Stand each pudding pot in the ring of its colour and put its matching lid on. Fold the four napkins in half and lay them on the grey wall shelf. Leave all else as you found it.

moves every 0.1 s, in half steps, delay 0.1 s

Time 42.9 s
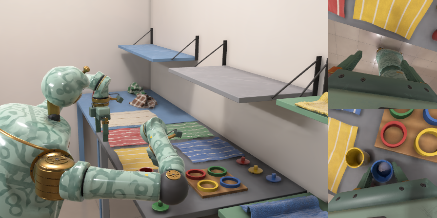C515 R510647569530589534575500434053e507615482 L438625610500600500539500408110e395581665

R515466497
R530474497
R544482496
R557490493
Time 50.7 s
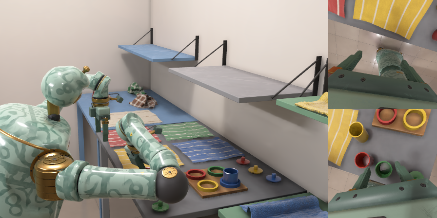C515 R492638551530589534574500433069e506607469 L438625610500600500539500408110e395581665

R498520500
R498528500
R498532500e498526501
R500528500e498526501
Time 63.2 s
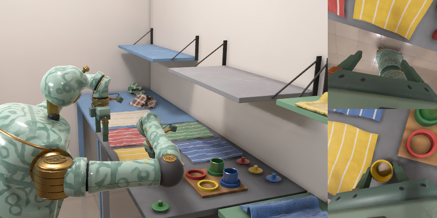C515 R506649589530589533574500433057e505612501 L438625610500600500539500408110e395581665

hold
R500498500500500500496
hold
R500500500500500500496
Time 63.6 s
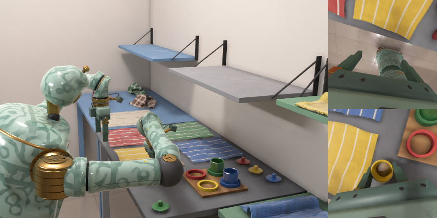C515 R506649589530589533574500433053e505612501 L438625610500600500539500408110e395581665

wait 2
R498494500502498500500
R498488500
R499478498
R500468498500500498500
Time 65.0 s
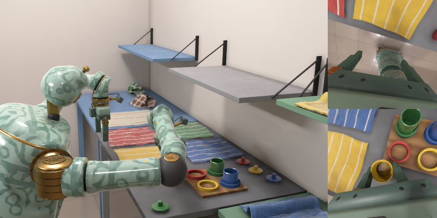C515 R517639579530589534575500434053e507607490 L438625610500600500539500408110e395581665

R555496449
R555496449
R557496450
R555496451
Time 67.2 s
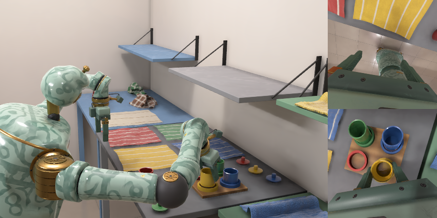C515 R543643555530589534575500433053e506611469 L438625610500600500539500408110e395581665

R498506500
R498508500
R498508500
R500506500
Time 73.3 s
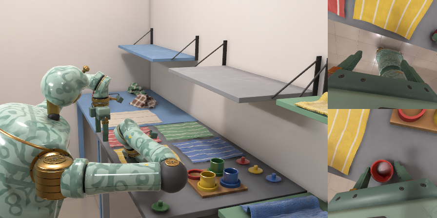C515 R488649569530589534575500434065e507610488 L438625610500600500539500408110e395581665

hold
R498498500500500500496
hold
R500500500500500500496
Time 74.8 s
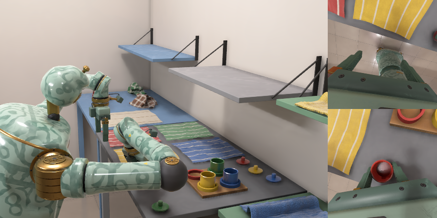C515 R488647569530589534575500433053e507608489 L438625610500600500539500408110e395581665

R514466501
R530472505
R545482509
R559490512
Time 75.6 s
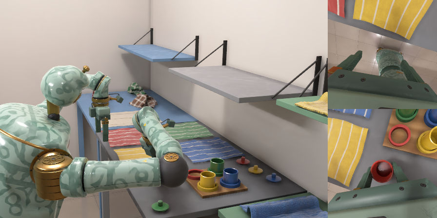C515 R506639573530589534575500433053e507605486 L438625610500600500539500408110e395581665

R571496514
R571496514
R569496514
R563498513
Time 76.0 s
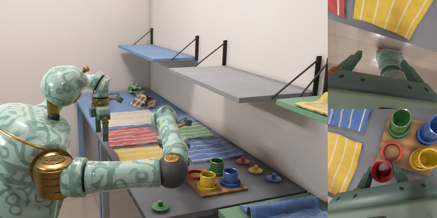C515 R521638576530589534575500433053e507605486 L438625610500600500539500408110e395581665

R555500511
R541502508
R527504506
R514504503
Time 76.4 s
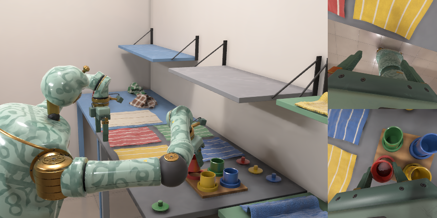C515 R533639578531589534575499433053e507606489 L438625610500600500539500408110e395581665

R504504501
hold
hold
hold
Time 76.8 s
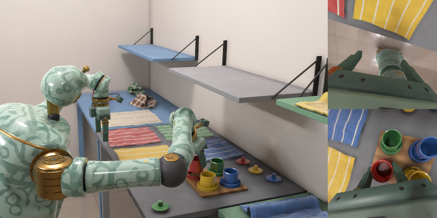C515 R535640578531589534575499433053e507606490 L438625610500600500539500408110e395581665

R498498500501500502500
R498500500
R498504500
R498506500
R498506500
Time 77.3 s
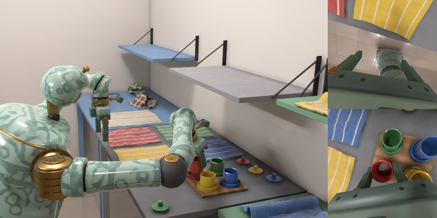C515 R535641578530589534575500433053e507607490 L438625610500600500539500408110e395581665

R500506500e499512504
R500508500
R498508500
R498508500
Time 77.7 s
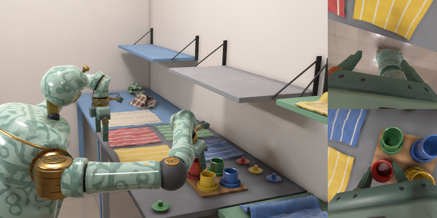C515 R535642579530589534575500434053e507609490 L438625610500600500539500408110e395581665

R498506500
R498506500
R498506500
R498508500
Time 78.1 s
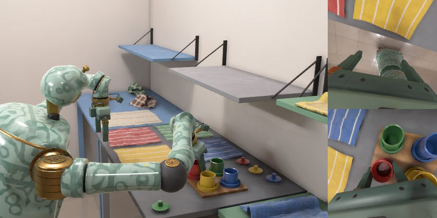C515 R535644579530589534575500433053e507610490 L438625610500600500539500408110e395581665

R500508498
R500506498
R498498500
hold
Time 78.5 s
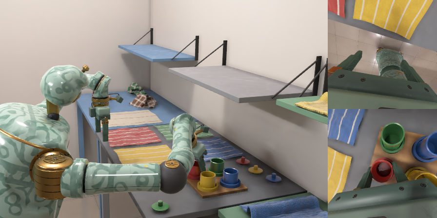C515 R535646579530589534575500434053e507611490 L438625610500600500539500408110e395581665

R500498500
hold
hold
hold
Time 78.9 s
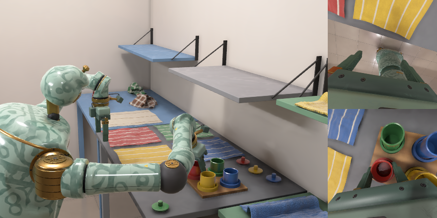C515 R535646579530589534575500433053e507611490 L438625610500600500539500408110e395581665

R498498500500500500516
hold
hold
hold
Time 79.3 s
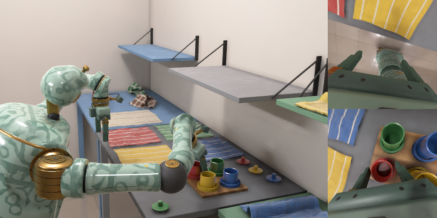C515 R535646579530589534575500433069e507611490 L438625610500600500539500408110e395581665

R497494497
R495488495
R492476490
R489468485
R483464477
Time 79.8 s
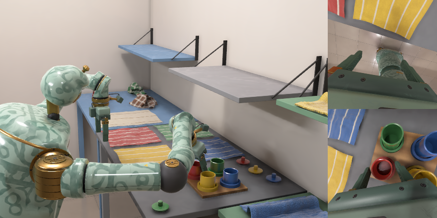C515 R534643578530589534575500433069e507610489 L438625610500600500539500408110e395581665

R478464470500496500496
R471472458500490498500
R465482447500484498495
R462492436502478499500
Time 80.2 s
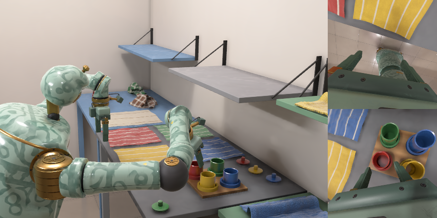C515 R530636571529589536577500436065e507606482 L438625610500600500539500408110e395581665

R457498428502476499496
R452502423502474499500
R452504425502474499495
R452504423502472499500
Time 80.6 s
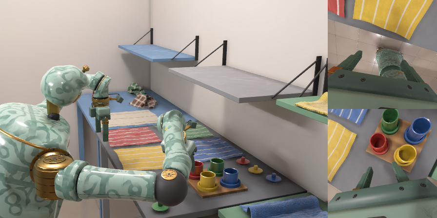C515 R521636557524588542586500450056e505608465 L438625610500600500539500408110e395581665

R454504424502472499496
R454504425502474499500
R454504425502474500495
R453504427504474501500
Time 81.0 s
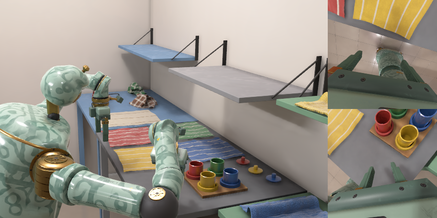C515 R511637541517586548595500467047e498611446 L438625610500600500539500408110e395581665

R456506432504476501500
R466512445502480500500
R476518462500486500500
R485522478500492500500
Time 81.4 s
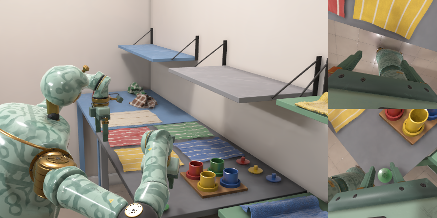C515 R502638527509585552599500484042e487612430 L438625610500600500539500408110e395581665

R492522490
R497516495
R500510500
R500504500
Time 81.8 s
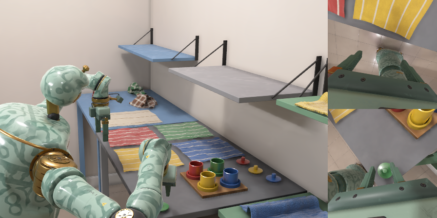C515 R500643524507585553599500487042e483612426 L438625610500600500539500408110e395581665

hold
hold
hold
R500502500500498500500
R500504498
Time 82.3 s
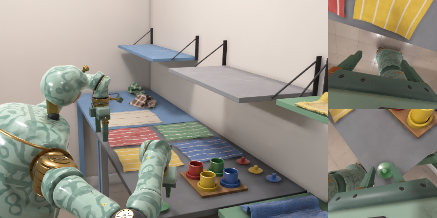C515 R500643524507585552599500487042e483612426 L438625610500600500539500408110e395581665

R500508498
R500512498
R500516498
R501518496
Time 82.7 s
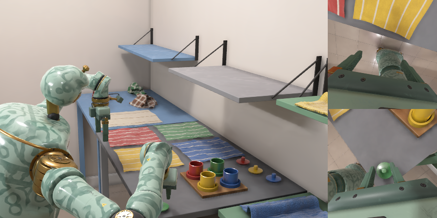C515 R501645524506585552599500488042e483613425 L438625610500600500539500408110e395581665

R500518498
R498514500
R498510500
R498506500
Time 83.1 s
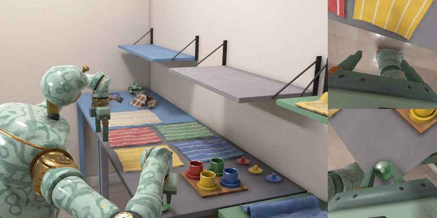C515 R501649523506585552599500488042e482614425 L438625610500600500539500408110e395581665

hold
R500500500
hold
hold
R498498500502500500496
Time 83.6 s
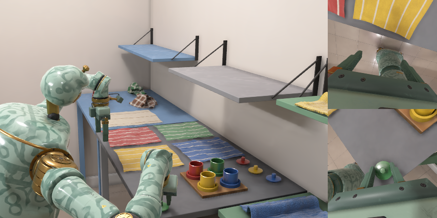C515 R501650523506585552599500488042e482614425 L438625610500600500539500408110e395581665

hold
R498500500500500500496
hold
R500498500500500500496
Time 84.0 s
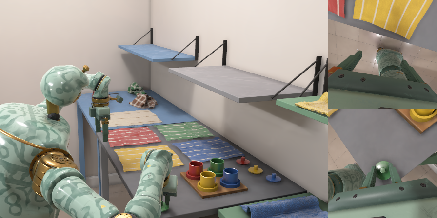C515 R501650523506585553599500488034e482614424 L438625610500600500539500408110e395581665

hold
R499498498500500500496
hold
R498500500500500500496
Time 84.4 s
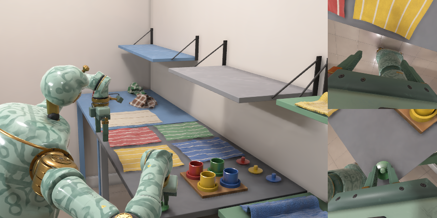C515 R501650523506585553599500488026e481614424 L438625610500600500539500408110e395581665

hold
R500498500500500500496
R500498500
R500498500500500500496
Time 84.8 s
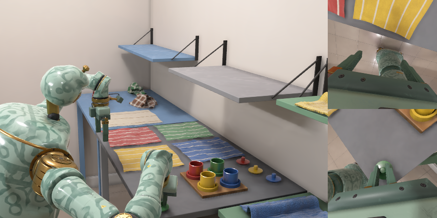C515 R501650523506585553599500488018e481614424 L438625610500600500539500408110e395581665

hold
R498500500500500500496
hold
R498500500500500500496
hold
R498500500500500500505
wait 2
R498494500
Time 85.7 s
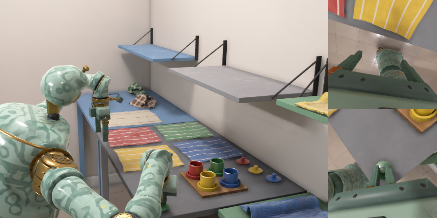C515 R501650523506585553599500488015e481614424 L438625610500600500539500408110e395581665

R500486500
R503474505
R506466510498504500500
R516460520498508500500
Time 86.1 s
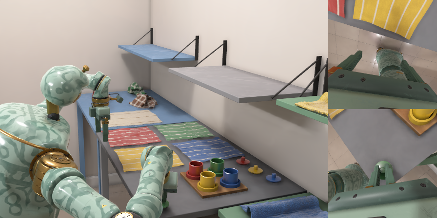C515 R501646524506585553599500488015e482614425 L438625610500600500539500408110e395581665

R525460533500512500500
R535464545502518499500
R543466555500520498500
R546468560500522500500
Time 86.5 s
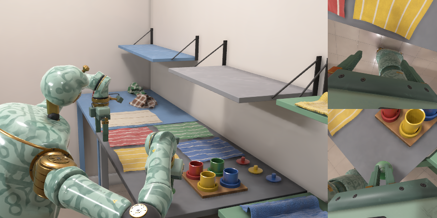C515 R507639532512585552597500477015e490613433 L438625610500600500539500408110e395581665

R547470562500522500500e543482570
R547472560500522498500
R547476560500522498500
R550484559502518499500
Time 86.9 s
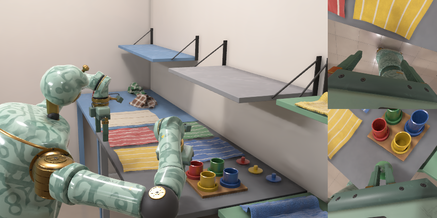C515 R518633545520585548593500462015e499610448 L438625610500600500539500408110e395581665

R552490557502516499500
R552494557500514500500
R552496557500514500500
R552498557500514498500
